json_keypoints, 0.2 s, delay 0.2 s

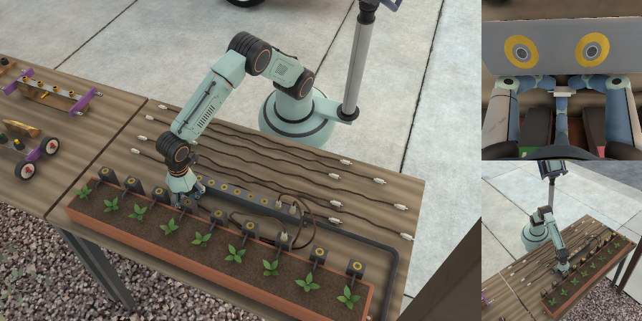R 529 -157 849, 0 0 -100, 51 86 0, 22, tips 0 -18 132, 17 10 132, -17 10 132. Base. Camera 1095 350 1908, -57 -30 -77, -43 90 -3
{"arm": {"points": [528.6, -156.3, 969.1, 517.9, -174.5, 849.1, 539.3, -138.6, 849.0], "thumb": [0.0, -18.5, 132.4], "index": [16.5, 9.5, 132.2], "middle": [-16.6, 9.6, 132.3]}, "base": [0.0, 0.0, 0.000]}

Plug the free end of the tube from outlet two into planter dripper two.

{"arm": {"points": [520.4, -157.8, 999.3, 511.0, -173.4, 879.3, 529.4, -142.5, 879.2], "thumb": [0.0, -16.5, 130.7], "index": [12.0, 6.9, 129.9], "middle": [-12.2, 7.0, 129.8]}}
